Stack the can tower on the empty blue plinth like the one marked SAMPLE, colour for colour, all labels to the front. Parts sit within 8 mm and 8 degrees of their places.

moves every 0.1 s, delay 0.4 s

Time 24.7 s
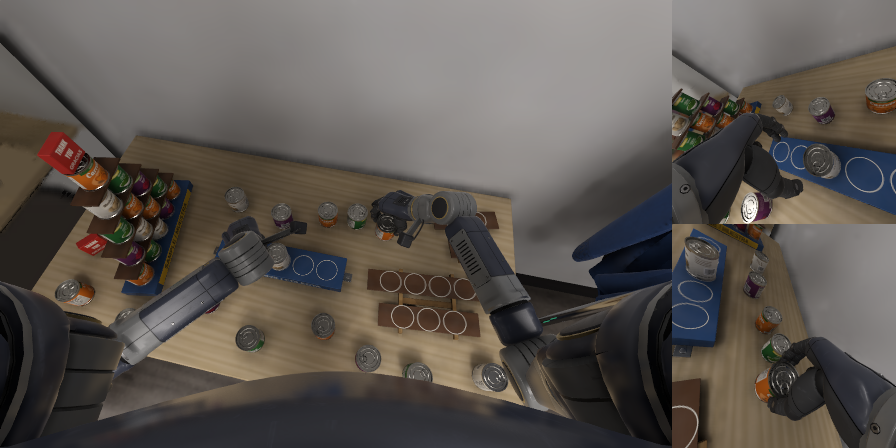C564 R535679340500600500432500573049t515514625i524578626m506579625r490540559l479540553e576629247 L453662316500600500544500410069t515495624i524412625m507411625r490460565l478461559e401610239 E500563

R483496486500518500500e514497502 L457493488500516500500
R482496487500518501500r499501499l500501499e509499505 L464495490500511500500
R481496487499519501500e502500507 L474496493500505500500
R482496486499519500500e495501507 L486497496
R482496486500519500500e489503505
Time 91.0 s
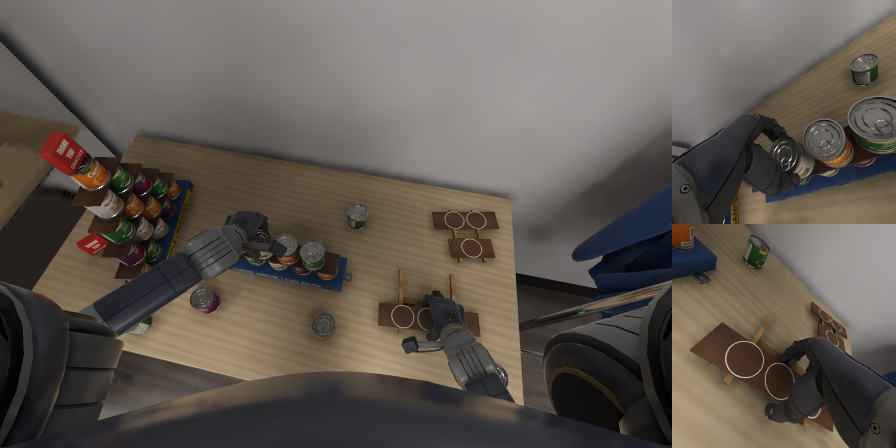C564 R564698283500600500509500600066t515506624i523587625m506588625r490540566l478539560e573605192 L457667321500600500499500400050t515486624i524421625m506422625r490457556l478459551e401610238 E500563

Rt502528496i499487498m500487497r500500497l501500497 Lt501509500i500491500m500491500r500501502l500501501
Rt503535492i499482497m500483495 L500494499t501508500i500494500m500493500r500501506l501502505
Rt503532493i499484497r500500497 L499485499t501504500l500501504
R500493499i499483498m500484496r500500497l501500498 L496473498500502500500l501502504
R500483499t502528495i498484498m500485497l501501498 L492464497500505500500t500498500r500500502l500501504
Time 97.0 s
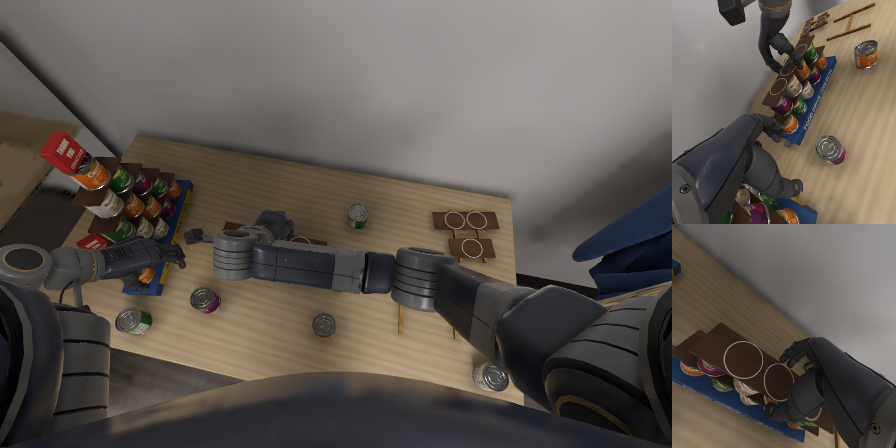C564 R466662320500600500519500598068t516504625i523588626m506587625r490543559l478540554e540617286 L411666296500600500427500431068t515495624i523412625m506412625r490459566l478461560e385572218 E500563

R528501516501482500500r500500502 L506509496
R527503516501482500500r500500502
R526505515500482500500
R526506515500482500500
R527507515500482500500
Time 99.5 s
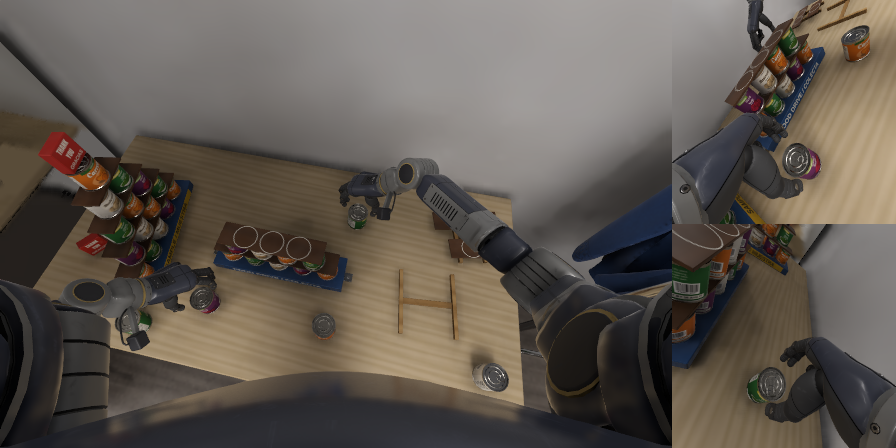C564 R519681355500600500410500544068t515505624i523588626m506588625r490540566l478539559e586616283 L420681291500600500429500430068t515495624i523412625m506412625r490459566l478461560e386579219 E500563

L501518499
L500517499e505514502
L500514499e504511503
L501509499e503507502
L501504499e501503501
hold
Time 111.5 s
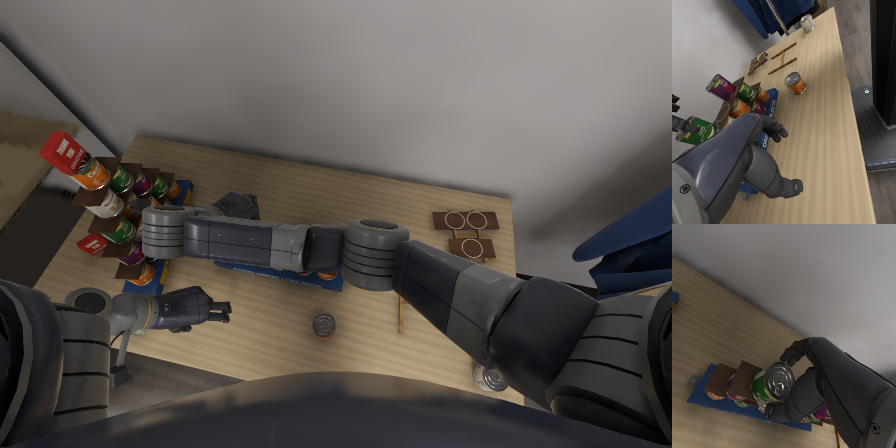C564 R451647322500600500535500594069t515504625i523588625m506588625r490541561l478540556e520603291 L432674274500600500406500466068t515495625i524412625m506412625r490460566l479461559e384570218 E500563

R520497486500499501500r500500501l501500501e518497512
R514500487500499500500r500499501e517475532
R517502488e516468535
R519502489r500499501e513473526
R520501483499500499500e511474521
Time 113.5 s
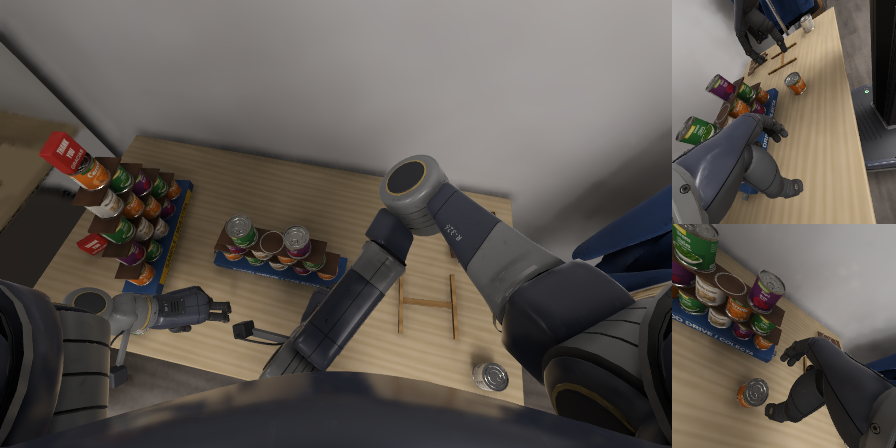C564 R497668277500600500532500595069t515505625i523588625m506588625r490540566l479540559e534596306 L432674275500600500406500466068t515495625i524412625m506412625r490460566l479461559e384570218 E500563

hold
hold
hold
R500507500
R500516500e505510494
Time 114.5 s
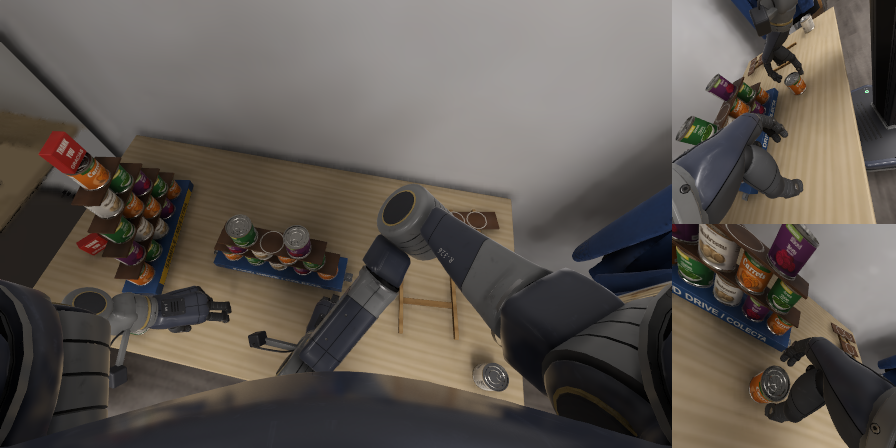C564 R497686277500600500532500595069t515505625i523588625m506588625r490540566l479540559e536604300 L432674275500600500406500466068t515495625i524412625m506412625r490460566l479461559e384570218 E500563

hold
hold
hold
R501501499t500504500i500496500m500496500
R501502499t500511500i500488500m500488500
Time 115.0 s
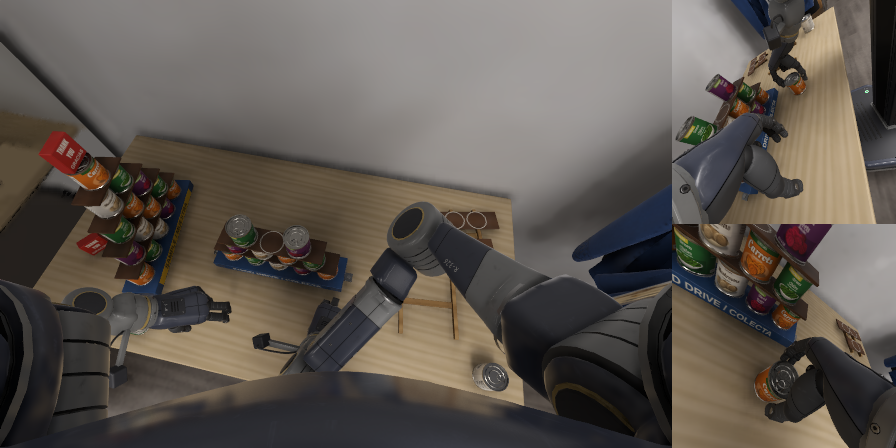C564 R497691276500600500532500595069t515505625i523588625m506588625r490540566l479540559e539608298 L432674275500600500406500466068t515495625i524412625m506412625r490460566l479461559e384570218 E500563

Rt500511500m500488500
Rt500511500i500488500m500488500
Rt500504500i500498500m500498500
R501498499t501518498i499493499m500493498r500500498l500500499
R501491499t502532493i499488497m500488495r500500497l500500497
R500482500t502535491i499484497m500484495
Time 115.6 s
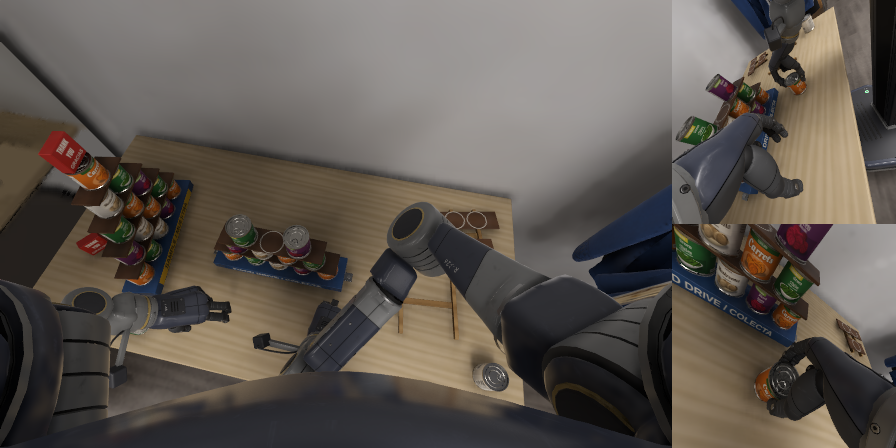C564 R497691276500600500532500595052t515511625i524579626m506579626r490540566l479540559e539608298 L432674275500600500406500466068t515495625i524412625m506412625r490460566l479461559e384570218 E500563

R497470501500499500500t503536490i499481496m500481494r500500497
R494460502500498500500r500500497l501501498e498485513
R489455505500496500500t503535491m499481495l501501498e494481514
R484453507500495500500r500500497l501501498e491479513
R481454510500494500500e490479512
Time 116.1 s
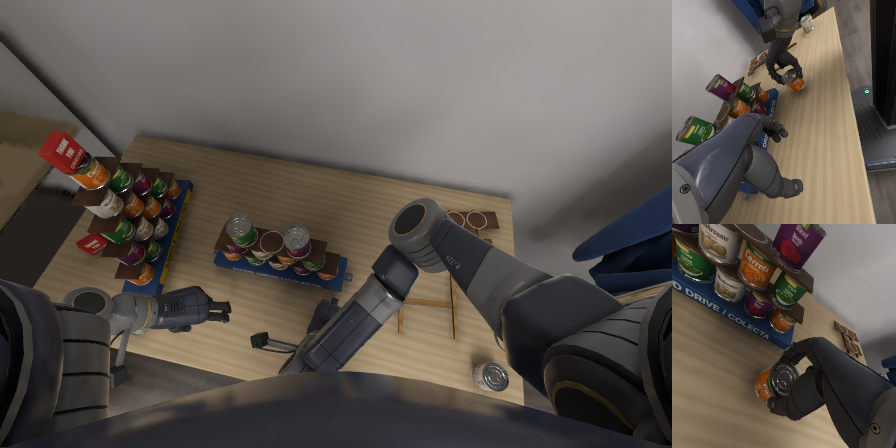C564 R497684277500600500531500595050t515514624i524579625m507579625r490540563l478540556e540606300 L432674275500600500406500466068t515495625i524412625m506412625r490460566l479461559e384570218 E500563

R479455512500494500500r500501497l500500498e490478512
R479457517501494500500e491475513
R479460522501494500500e495473514
R480463527500494500500r500501498l500501498e499471514
R482464531500494500500e500461517
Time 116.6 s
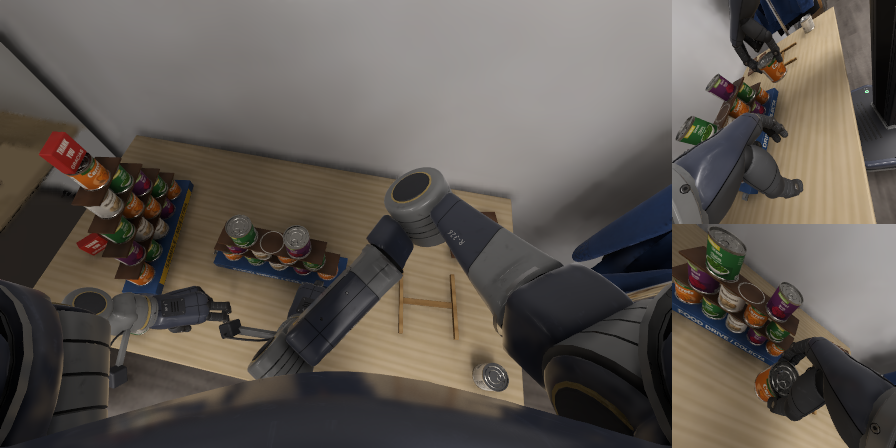C564 R488659281500600500522501597049t515514624i524578625m506579625r490540559l479541553e536595307 L432674274500600500406500466068t515495625i524412625m506412625r490460566l479461559e384570218 E500563

R483466534500494500500e502459516
R483468536500494501500r500502499e508467513
R484471538500494501500e509474509
R485475540501495500500e509479507
R485488538501496500500e506487504
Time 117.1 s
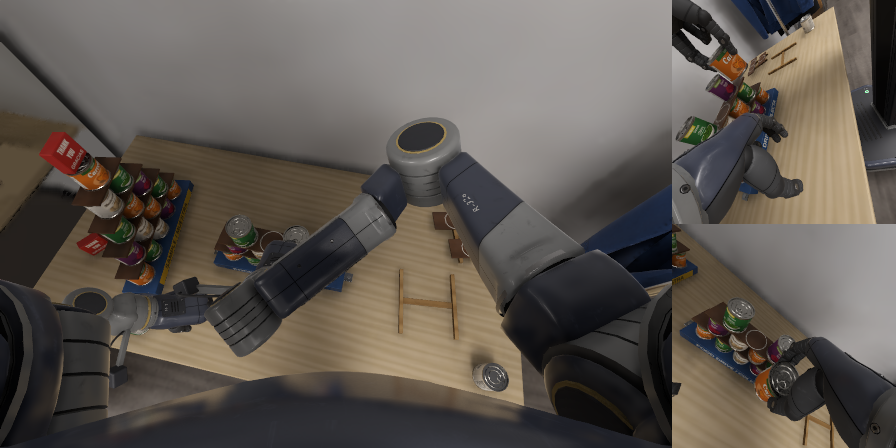C564 R476639297500600500511500599049t515514624i524578625m506579625r490542556l478542551e535577315 L432674274500600500406500466068t515495625i524412625m506412625r490460566l479461559e384570218 E500563

R487501533500496501500e505496502
R492511520e502503500
R498515508e500506499
R500511500501500500500
R501503498
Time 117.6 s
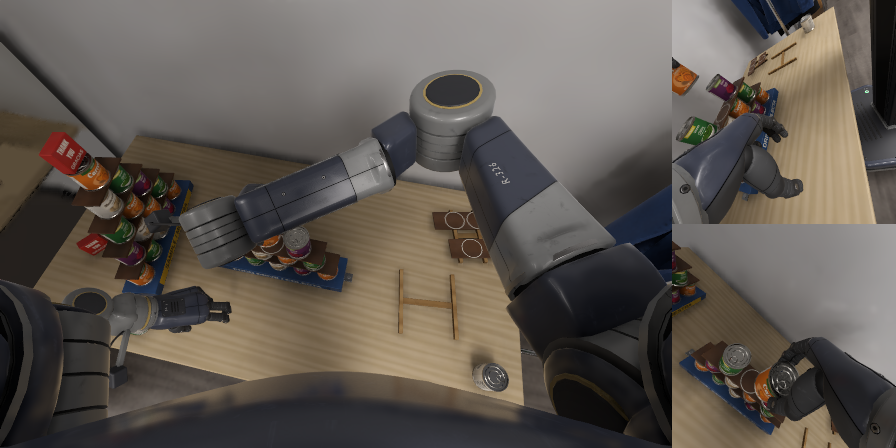C564 R467631317500600499502501600049t515514624i524578625m506579625r490543555l478542551e539567318 L432674274500600500406500466068t515495625i524412625m506412625r490460566l479461559e384570218 E500563

hold
hold
R501509499
R501518499
R501523499
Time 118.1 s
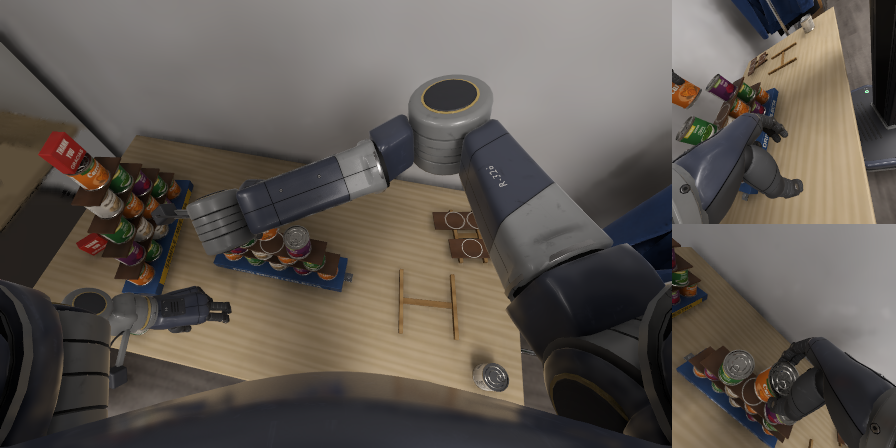C564 R466635319500600500501500600049t515514624i524578625m506579625r490543555l478542551e538569318 L432674274500600500406500466068t515495625i524412625m506412625r490460566l479461559e384570218 E500563

R501523498
R501521498e497509497
R501518499e497507497
R501514500e498505498
R501509499
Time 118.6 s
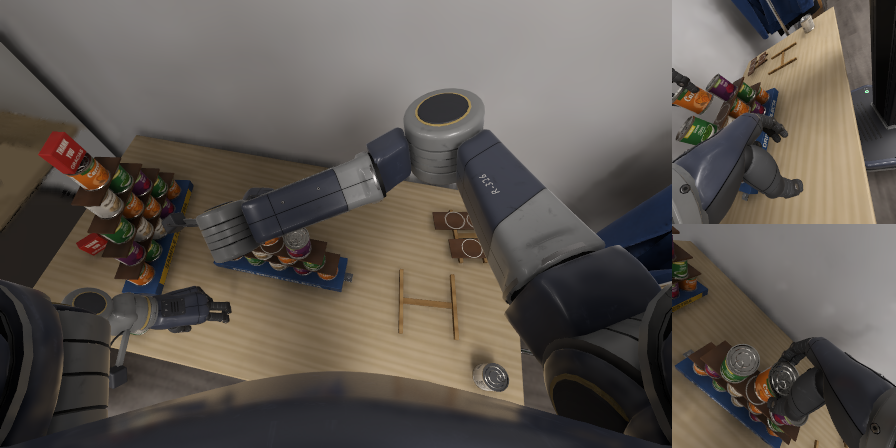C564 R466644319500600500501500600049t515514624i524578625m506579625r490543555l478542551e538575316 L432674274500600500406500466068t515495625i524412625m506412625r490460566l479461559e384570218 E500563

R501503499
hold
hold
R501503499t502518497i498490499m500490498
R501505499t501500500i500499500m500499500
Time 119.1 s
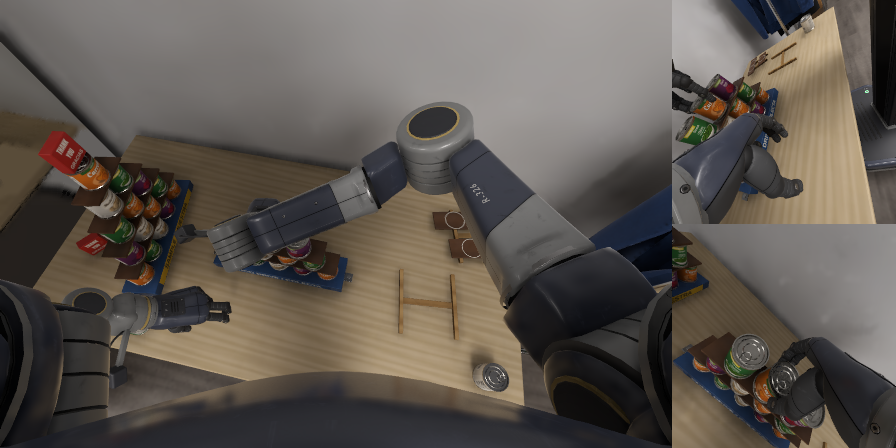C564 R466651319500600500501500600049t515514624i524578625m506579625r490543555l478542551e537577315 L432674274500600500406500466068t515495625i524412625m506412625r490460566l479461559e384570218 E500563

R501503498t500499500i500501500m500501500
R501501498t500498500i501503500m500503500
Rt500497500i500504500m500504500
R501499499t500492500i500508500m500508500r500499502l500499501
R501490499t499492500i499508500m500509500r500498506l501497503
R503479500t499496500i499505500m500505500r500499504l501498505
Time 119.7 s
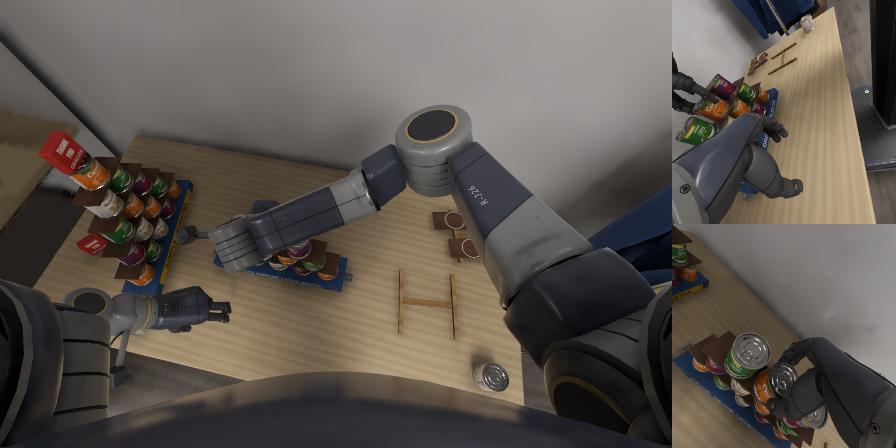C564 R466653320500600500501500600054t516511624i524580625m506580625r490543555l478542551e537578315 L432674274500600500406500466068t515495625i524412625m506412625r490460566l479461559e384570218 E500563

R510468501r500497504e510484507
R519462503t500501500r500499505l500500502e520478510
R533469507l500501503e533482510
R546481511t500501500e546488508
R553494512r500500502l500500503e552492504
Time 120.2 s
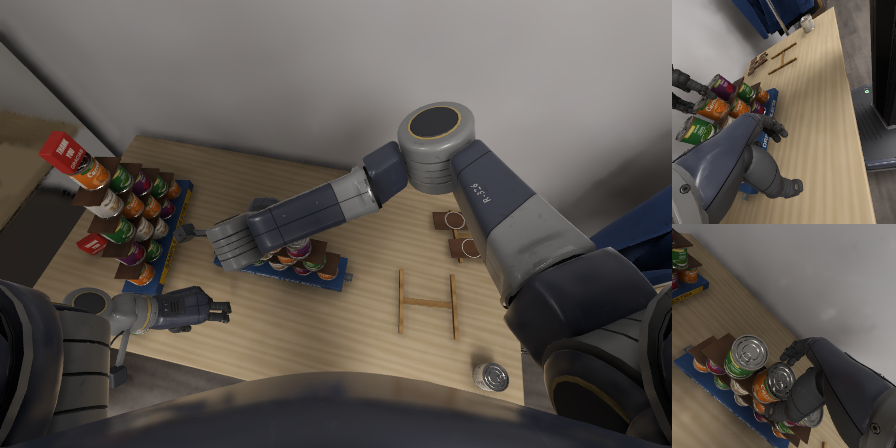C564 R467647319500600500501500600070t515504625i524589625m506589626r490542560l479539554e539574317 L432674274500600500406500466068t515495625i524412625m506412625r490460566l479461559e384570218 E500563

R554504512500499500500e554495499
R554511511e555495495
R553515511e552498490
R552516512e549498486
R551517512e548496483
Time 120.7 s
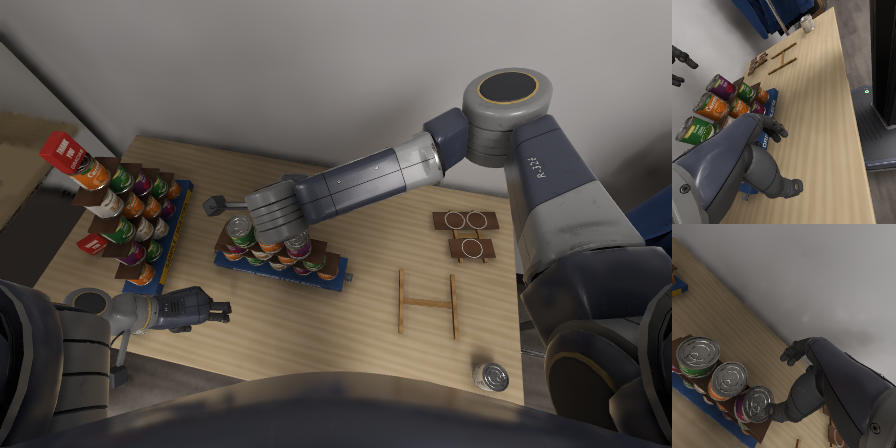C564 R488637325500600500501500600069t515505624i524589625m506589626r490540565l478540558e564568321 L432674274500600500406500466068t515495625i524412625m506412625r490460566l479461559e384570218 E500563

R552517512500499500500e546492480
R552517511e544492477
R552518511e540494475
R552517511e536492474
R552517512e531493474
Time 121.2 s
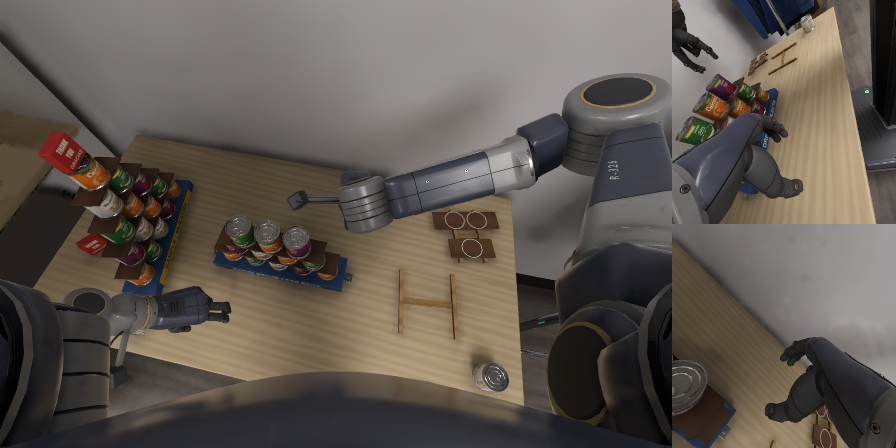C564 R516645333500600500500500600069t515505624i524589625m506589626r490540566l478539559e592565313 L432674274500600500406500466068t515495625i524412625m506412625r490460566l479461559e384570218 E500563

R552517512e528493474
R552517512500499500500e528501469
R552517512e525506468
R552518511e522509468
R551518511e517509472
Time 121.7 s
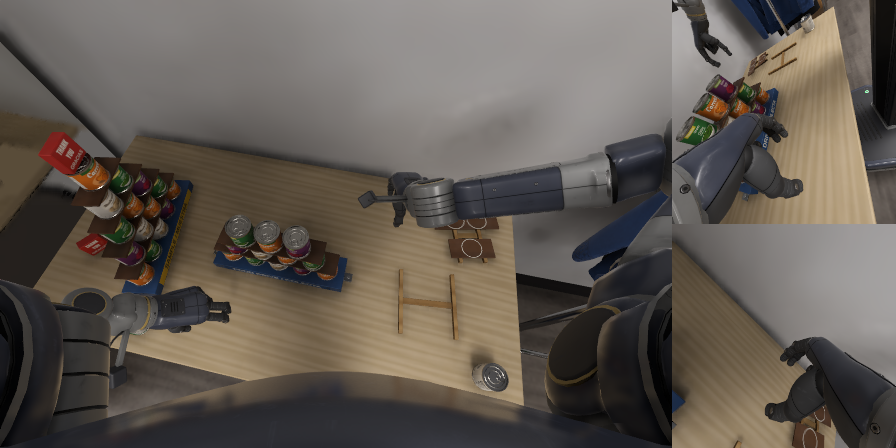C564 R544655340500600500499500600069t515505624i524589625m506589626r490540566l478539559e611561299 L432674274500600500406500466068t515495625i524412625m506412625r490460566l479461559e384570218 E500563

R550518512e511505480
R549520511e506501489
R548524511
R546527511
R540531509501499500500
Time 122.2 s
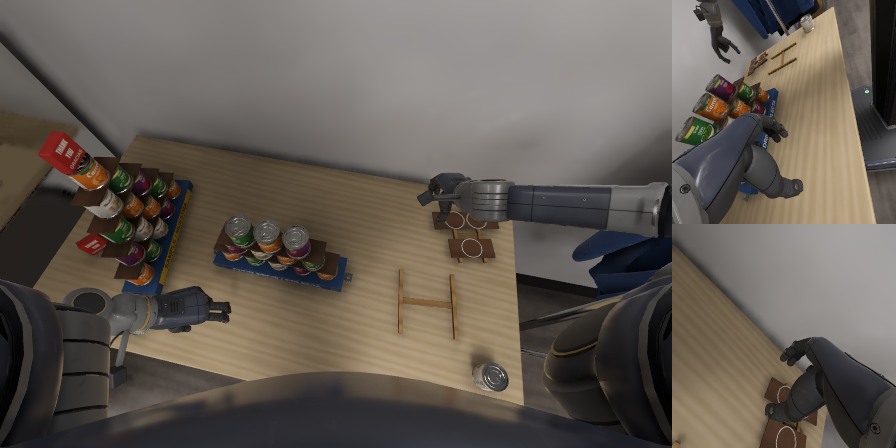C564 R572665348500600500498500600069t515505624i524589625m506589626r490540566l478539559e622564284 L432674274500600500406500466068t515495625i524412625m506412625r490460566l479461559e384570218 E500563

R532533507
R520529504
R509522501
R503511500
R500503499
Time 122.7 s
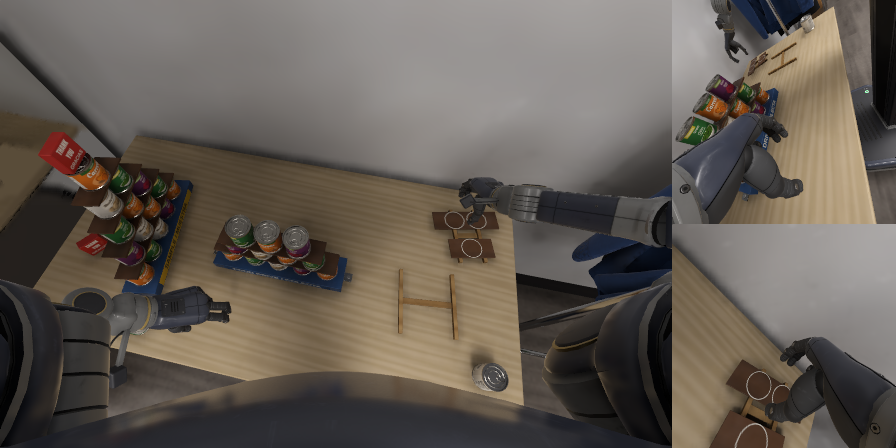C564 R596680354499600500497500600069t515505624i524589625m506589626r490540566l478539559e622572283 L432674274500600500406500466068t515495625i524412625m506412625r490460566l479461559e384570218 E500563

hold
R500499499
hold
hold
R499499500
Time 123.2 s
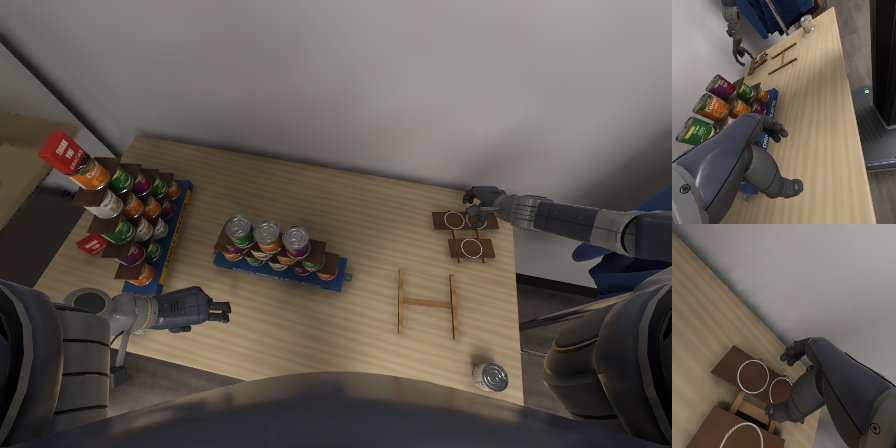C564 R600688355500600500497500600069t515505624i524589625m506589626r490540566l478539559e620578282 L432674274500600500406500466068t515495625i524412625m506412625r490460566l479461559e384570218 E500563

hold
R499499500
hold
hold
hold
R500507499
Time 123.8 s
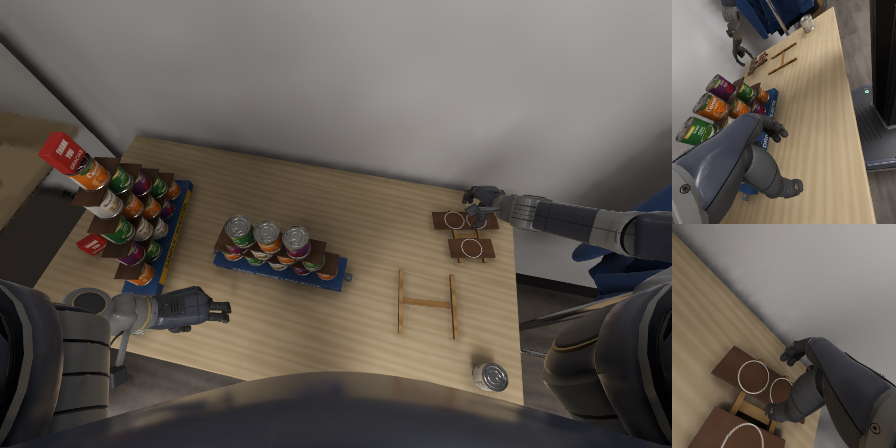C564 R599688356500600500497500600069t515505624i524589625m506589626r490540566l478539559e620578282 L432674274500600500406500466068t515495625i524412625m506412625r490460566l479461559e384570218 E500563

R500515498
R500518499
R500517499
R500514499
R500509499
R500504499
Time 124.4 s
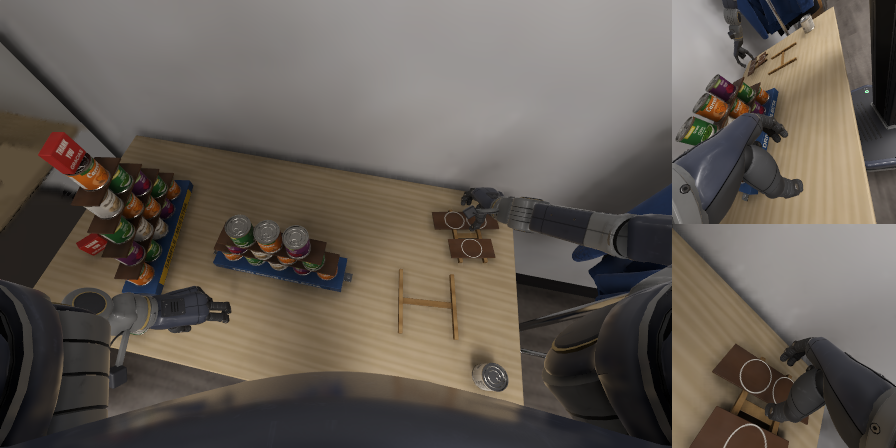C564 R599693355499600500497500600069t515505624i524589625m506589626r490540566l478539559e618583282 L432674274500600500406500466068t515495625i524412625m506412625r490460566l479461559e384570218 E500563

hold
hold
hold
R500500500t500504500i500496500m500496500
R500501500t500511500i500489500m500489500
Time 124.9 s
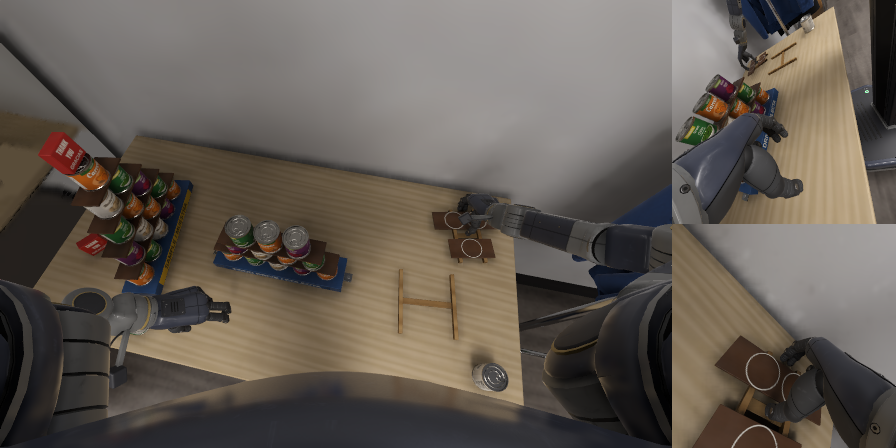C564 R599698355500600500497500600069t515505624i524589625m506589626r490540566l478539559e616587282 L432674274500600500406500466068t515495625i524412625m506412625r490460566l479461559e384570218 E500563

Rt500508500i500496500m500496499
Rt500501500i500498500m500498500
Rt500502500i500498500m500498500
Rt501516498i499490499m500490498r500500498l501500499
Rt502529495i499484498m500484497r500500497l501500497
R500498499t502535492i499483498m499483496
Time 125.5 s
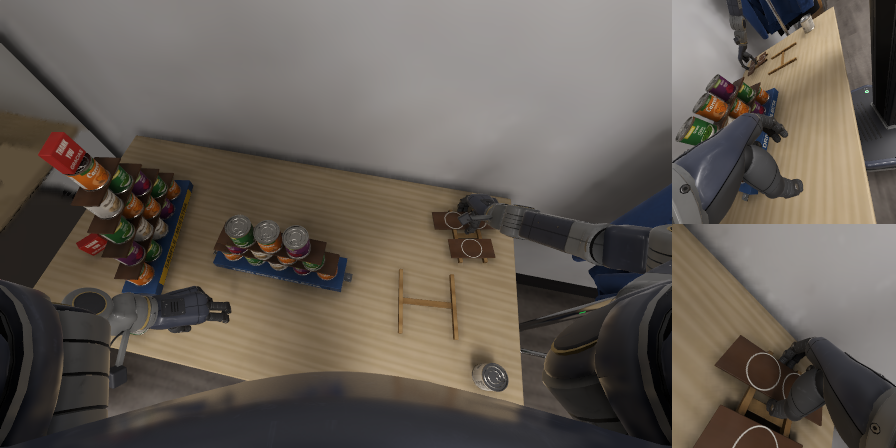C564 R599699356500600500497500600056t515511625i524582625m506583625r490540566l478539559e616588282 L432674274500600500406500466068t515495625i524412625m506412625r490460566l479461559e384570218 E500563

R500491499t502533493r500500497
R498481499t502532493r500500497l500500498
R488471499t502529494i499485498m500485497l500500498
R476465499499501500500t502525495i499487498m500487497r500500497l500501498e508470508
R465466500t501522497i499489499m500489498l500501498e503474512
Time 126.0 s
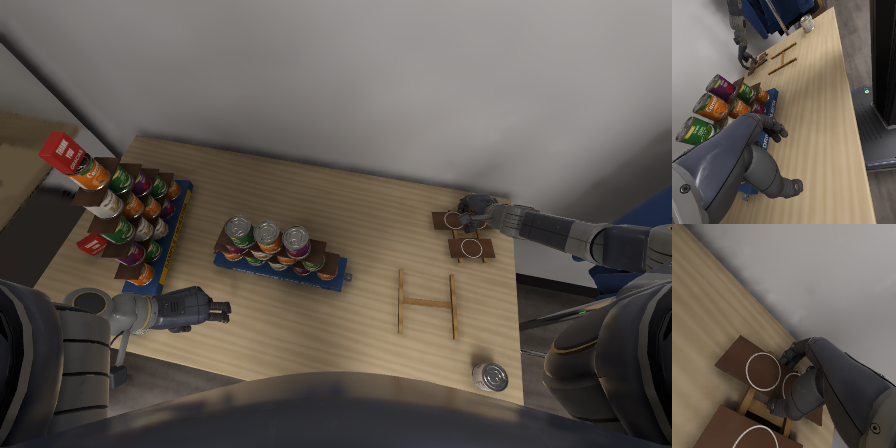C564 R599698355500600500497500600052t515513624i524580625m506580625r491540563l479539556e617587282 L432674274500600500406500466068t515495625i524412625m506412625r490460566l479461559e384570218 E500563

R456470500500502500500t501519497i499490499m500490498r499501497l500501498e499482512
R452473500500502500500t501517498i499491499m500491498l500501498
R451476500500502500500t501516498m500492498l500501498
R450479500500502500500t501515498i500492499r500501499
R449481499500503500500t501517498e484502521
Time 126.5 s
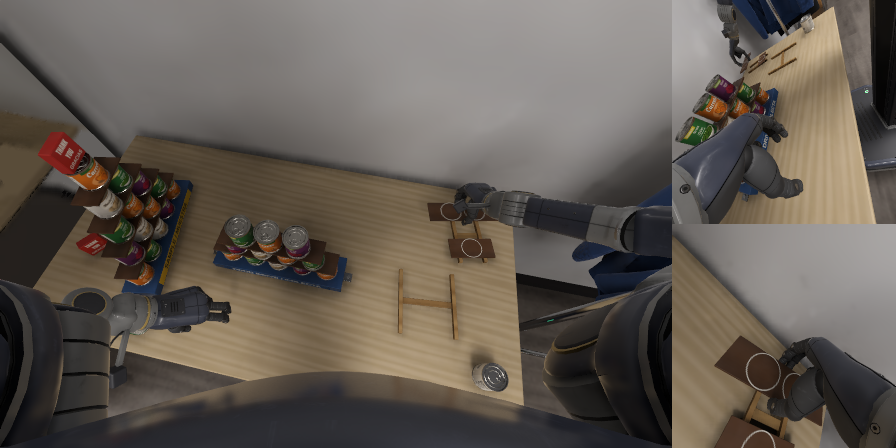C564 R587682355500600500499500600052t515512624i524580626m506580625r491540559l479540553e620574285 L432674274500600500406500466068t515495625i524412625m506412625r490460566l479461559e383570218 E500563

R449481498t501519498i499491499m499491499r500501499e482501523
R449481497500502500500t501520497i499490499m499491498r500501499e480502523
R449481495500503500500e477505523
R449481492m500490498r500502499e475506522
R450481490500502500500e473506522
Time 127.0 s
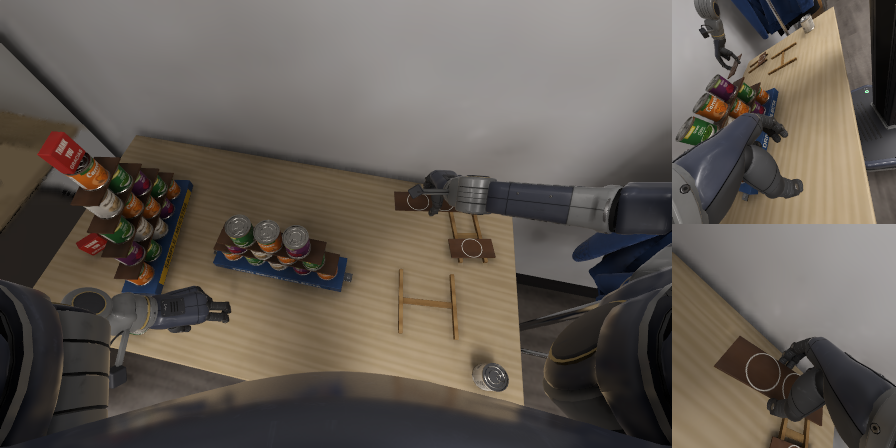C564 R560670355500600500503500600053t515512624i524580626m507580625r490541557l478542551e613574295 L432674274500600500406500466068t515495625i524412625m506412625r490460566l479461559e384570218 E500563

R451481489500503500500t501520497e470505522
R451482486e468505521
R452482484500502500500e465505520
R453482482500503500500e462506518
R453482481500503500500e459506516
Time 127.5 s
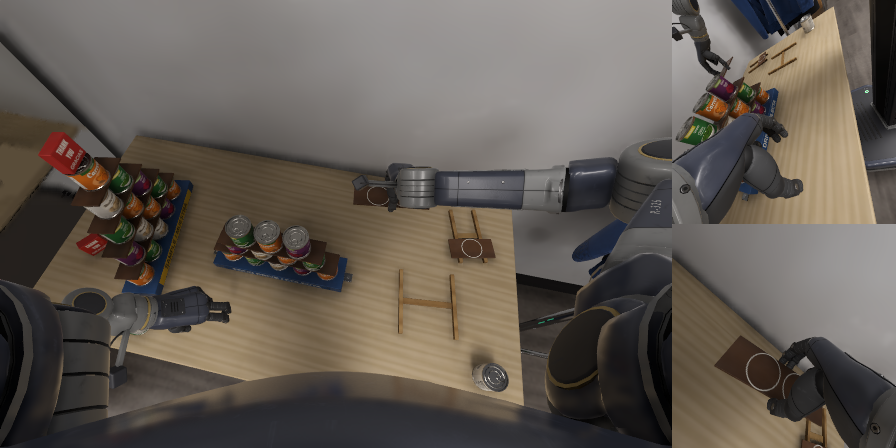C564 R532659351500600500508500600053t515512624i524580626m506580625r490543556l478542551e598576307 L432674274500600500406500466068t515495625i524412625m506412625r490460566l479461559e384570218 E500563

R453482479500502500500e457505514
R454482477500502501500e455502512
R455483476500502501500e453501509
R455483477500502500500e451501506
R455483476500502500500e449500503
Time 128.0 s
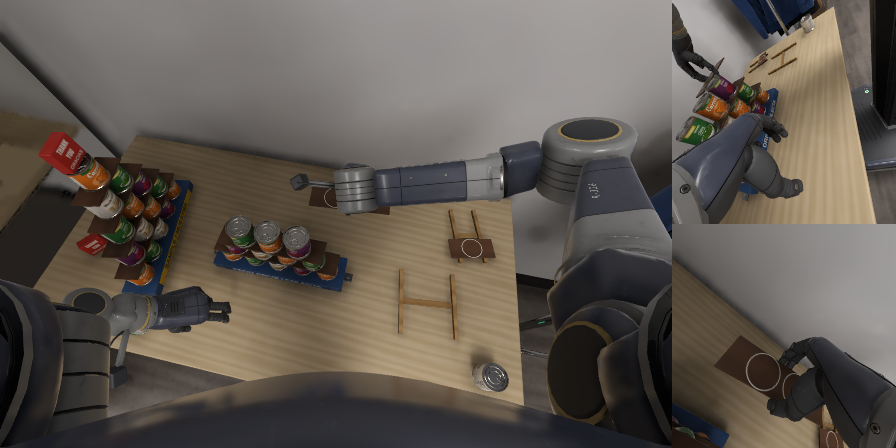C564 R506650341500600500513500599053t515512624i524580626m506580625r490543556l478542551e577579315 L432674274500600500406500466068t515495625i524412625m506412625r490460566l479461559e384570218 E500563

R456483476500502500500e449499499
R457487477500502500500e451497496
R460493479
R472502484
R485509491
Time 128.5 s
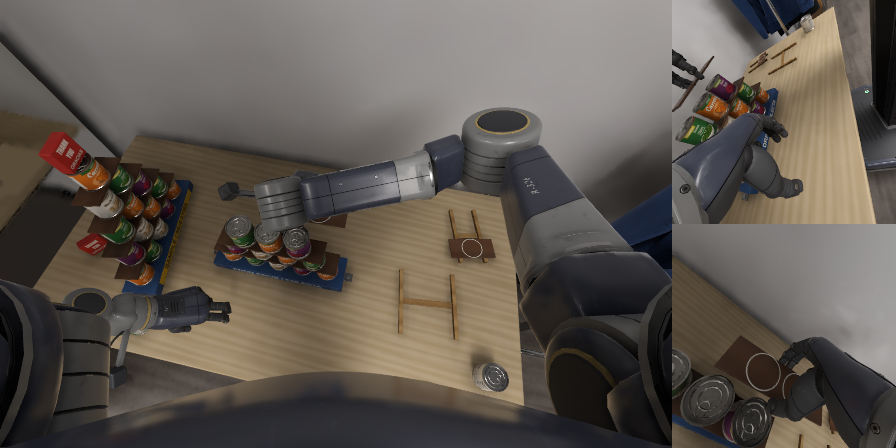C564 R481641328500600500517500599053t515512624i524580626m506580625r490543556l478542551e550579317 L432674274500600500406500466068t515495625i524412625m506412625r490460566l479461559e384570218 E500563

R495507496
R500502499
hold
hold
hold
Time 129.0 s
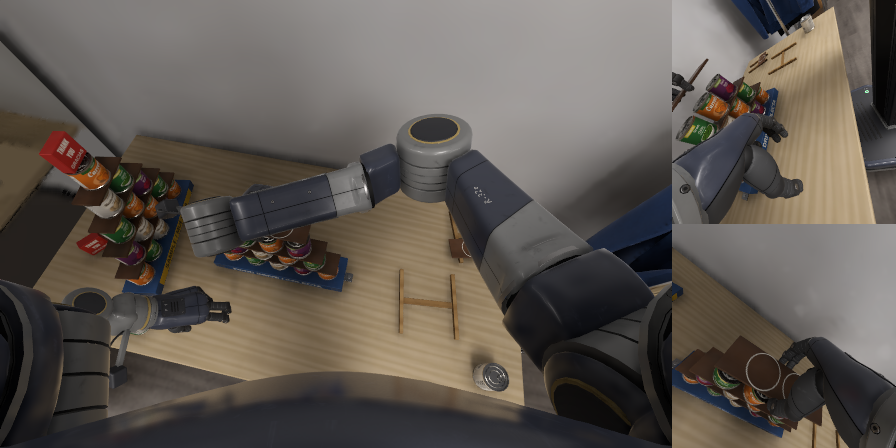C564 R466641320501600499518500598053t515512624i524580626m506580625r490543556l478542551e536581314 L433674274500600500406500466068t515495625i524412625m506412625r490460566l479461559e384570218 E500563

hold
hold
R502500498
hold
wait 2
R501504499
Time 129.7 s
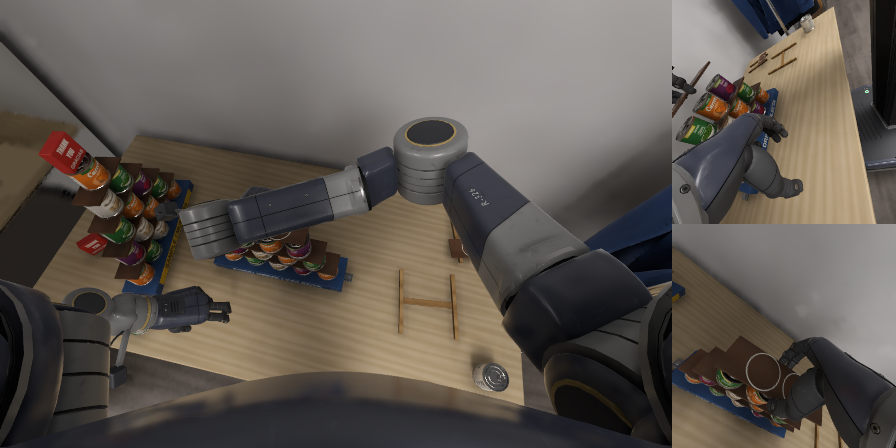C564 R465641319500600499518501598053t515512624i524580626m506580625r490543556l478542551e536581314 L432674274500600500406500466068t515495625i524412625m506412625r490460566l479461559e384570218 E500563

R501509499
R501511500
R501510500501500501500
R501508499
R501505499
R501502499t502520498
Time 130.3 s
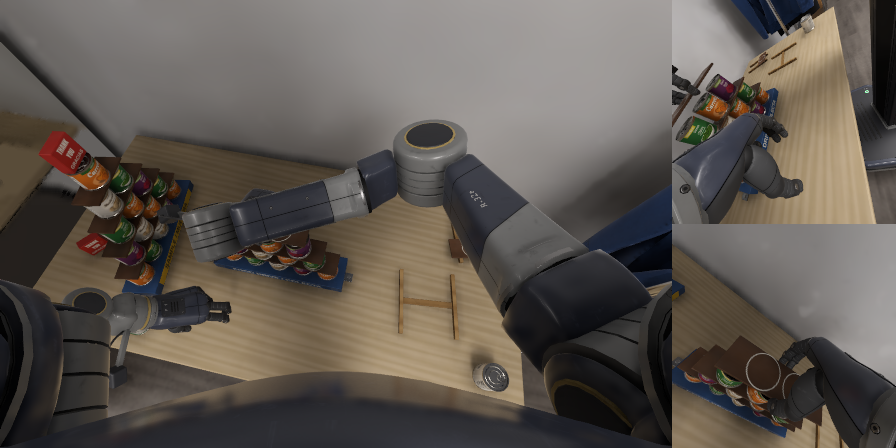C564 R466644319500600499518501598053t515512624i524580626m506580625r490543556l478542551e536582313 L432674274500600500406500466068t515495625i524412625m506412625r490460566l479461559e384570218 E500563

hold
hold
hold
Re500504498
Re503519492
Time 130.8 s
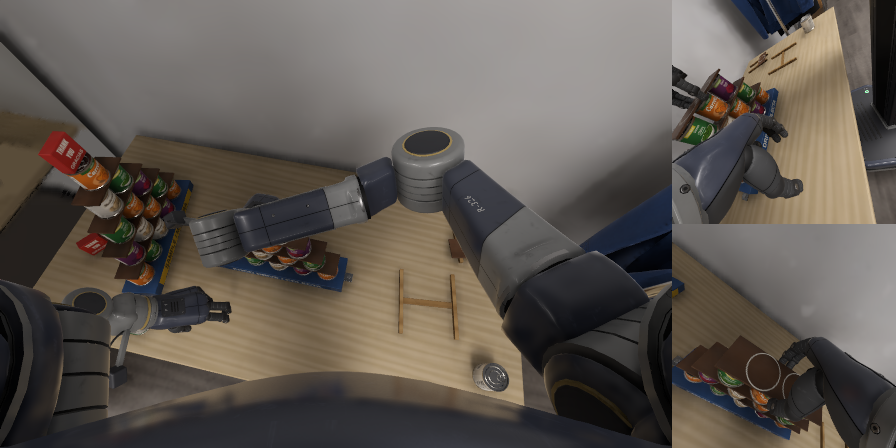C564 R466647320500600500518500598053t515512624i524580626m506580625r490543556l478542551e536584313 L432674274500600500406500466068t515495625i524412625m506412625r490460566l479461559e384570218 E500563

R501499499t501522497e505531486
Re504534482
Re502532480
Rt501520497e501530478
Re499528477
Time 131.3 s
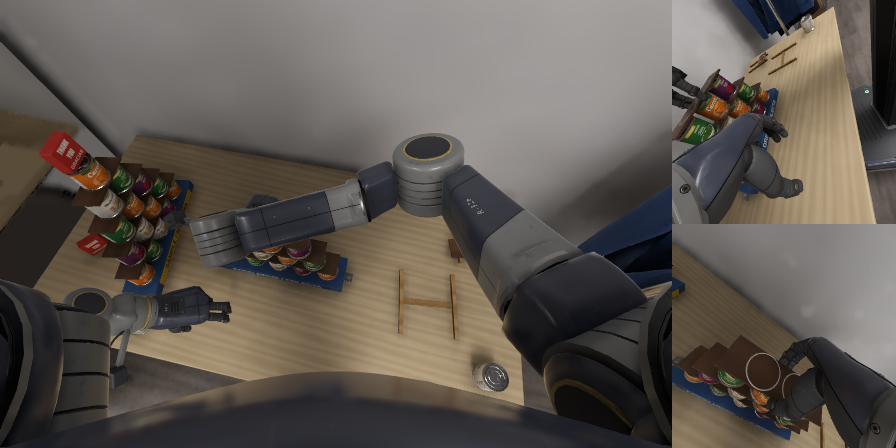C564 R466647320500600500518500598053t516512625i524580626m506580625r490543556l478542551e537591309 L432674274500600500406500466068t515495625i524412625m506412625r490460566l479461559e384570218 E500563

Re498525476
Re496523475
Re495521474
Re494519474
Re493516475
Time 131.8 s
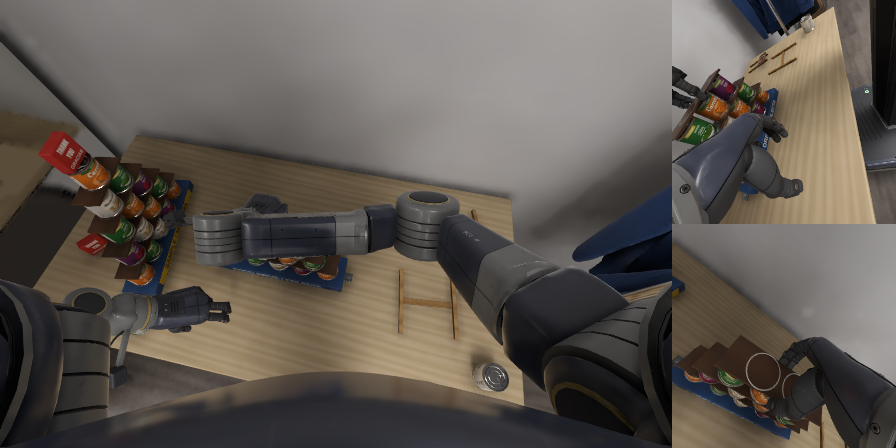C564 R466647320500600500518500598053t516512625i524580626m506580625r490543556l478542551e539607298 L432674274500600500406500466068t515495625i524412625m506412625r490460566l479461559e384570218 E500563

Re492514475
Re492512475
Re493508481
hold
hold
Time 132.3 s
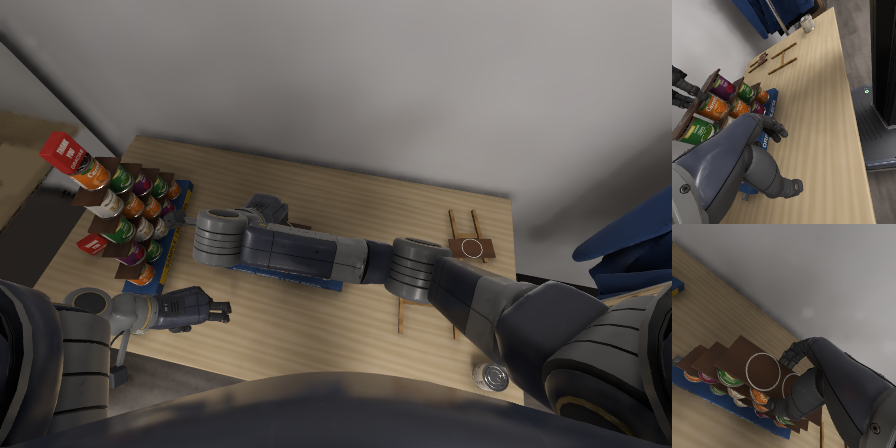C564 R466647320500600500518500598053t516512625i524580626m506580625r490543556l478542551e536617284 L432674274500600500406500466068t515495625i524412625m506412625r490460566l479461559e384570218 E500563

R501501500t501517498i499491499m500492498
R501503499t500508499i500496499m500496499
R501503499t500499500i500501500m500501500
Rt500498500i500502500m500502500
Rt500497500i500503500m500503500
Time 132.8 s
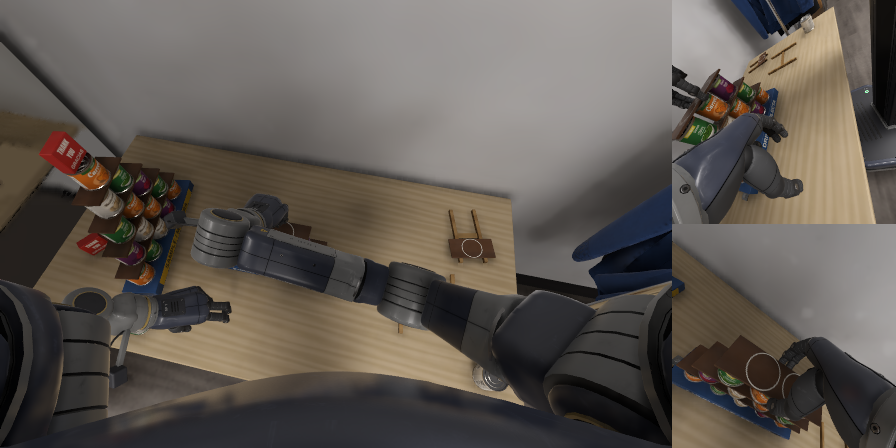C564 R466647320500600500518500598053t516512625i524580626m506580625r490543556l478542551e535620279 L432674275500600500406500466068t515495625i524412625m506412625r490460566l479461559e384570218 E500563

R501498499t500497500i500504500m500504500
R502491499t500494500i500507500m500507500r500499502l500499502
R504482497t500496500r500498506l500499503
R517478493500498500500t500498500i500503500r500498504l501497504
R532480488500495500500m500501500r500497504l501499505
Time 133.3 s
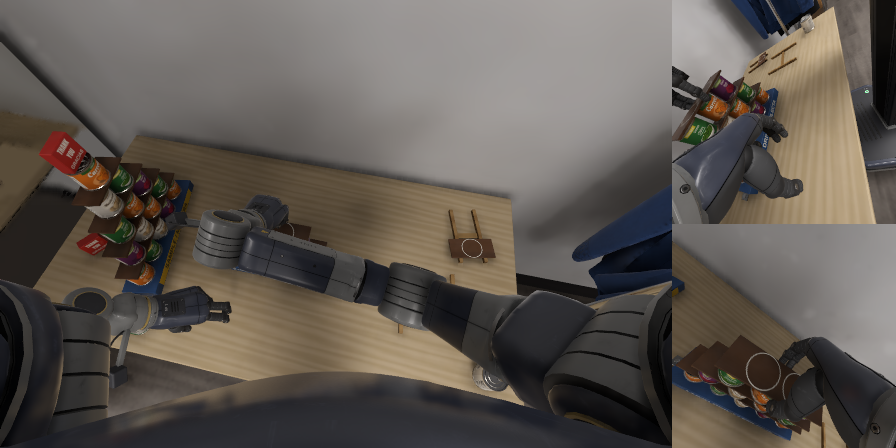C564 R466648320500600500518500598060t515508625i524583625m507583625r490543556l478542551e535620279 L432674275500600500406500466068t515495625i524412625m506412625r490460566l479461559e384570218 E500563

R543490483500490500500r500498504l500500503
R549499480500485499500l500500503
R549505480500483499500
R546508481500482500500r500500502l500500502
R545510482500481500500l500500502
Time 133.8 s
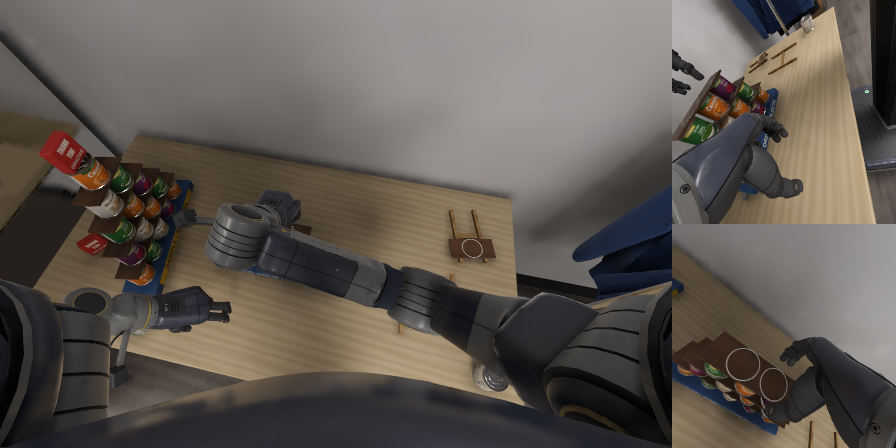C564 R478639315499600500510500599068t515505625i524588625m507589625r490540562l479539557e544624274 L433674274500600500406500466068t515495625i524412625m506412625r490460566l479461559e384570218 E500563

R545511482500481500500r500501501
R545511481500481500500r500501501
R546512481500481499500
R546512482501481499500
R546512482501481500500
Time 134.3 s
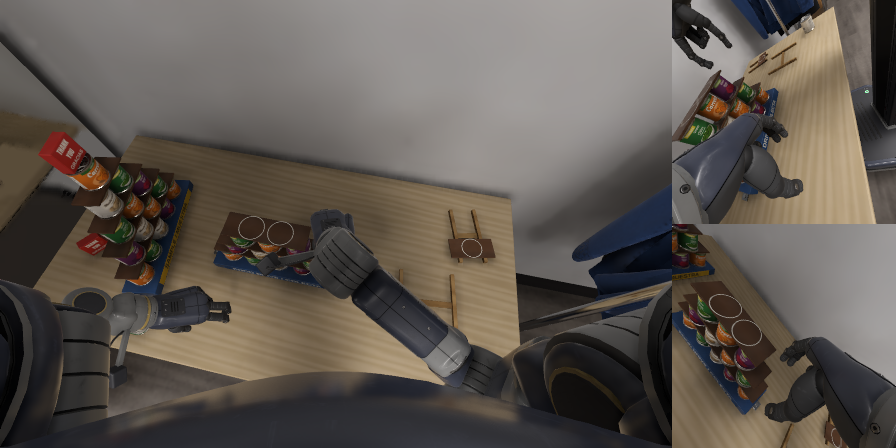C564 R503644307499600499476500597068t515505625i524588625m507589625r490539565l478539560e563630238 L432674275500600500406500466068t515495625i524412625m506412625r490460566l479461559e384570218 E500563

R546512481500481500500
R546512481500481499500
R545513481500481499500
R544514480500481500500e508489487
R543514478500481500500e509491491
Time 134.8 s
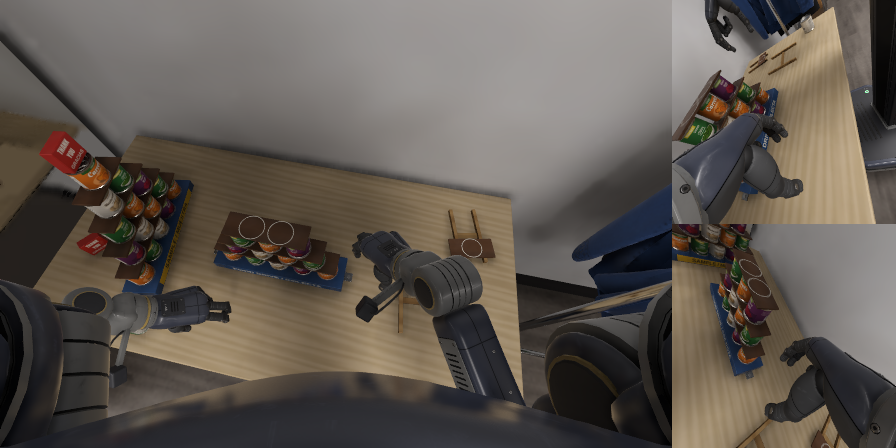C564 R528650297499600500444500583068t515505625i524588625m507589625r490540566l478539560e565618206 L432674275500600500406500466068t515495625i524412625m506412625r490460566l479461559e384570219 E500563

R542514477500481500500e507494494
R540515476500481500500e507497497
R539516474500481500500
R538518473500481500500
R537519472500481500500
